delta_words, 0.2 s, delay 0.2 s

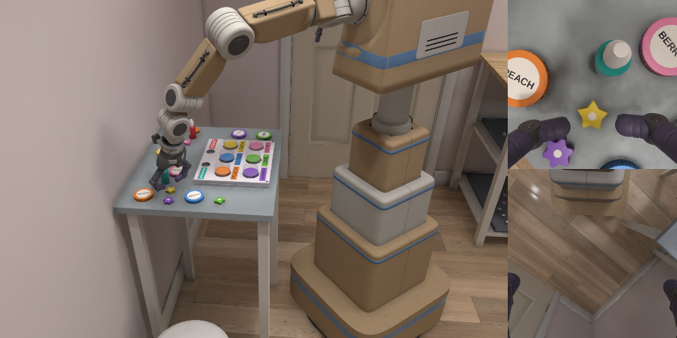R 267 463 1553, 0 100 0, -85 0 -53, 126, tips 0 -74 146, 0 74 147. L -258 755 1085, -18 97 18, 70 0 72, 35, tips 0 27 130, 0 -25 130. Base. Camera 1559, -1 54 84, 100 2 0

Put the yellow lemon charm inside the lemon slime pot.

R right 0 tipaway 0 L left 1 down 9 tipaway 0 open 1t500500500i500500500 B500500500
